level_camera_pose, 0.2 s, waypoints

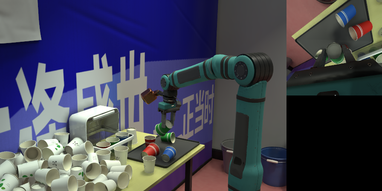R 125 590 1866, -5 100 4, -76 -1 -64, 49. Camera 1462, 0 23 97, 100 0 0
R531647716495600504424499436049

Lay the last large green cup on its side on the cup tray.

R537651720477596515444499417049
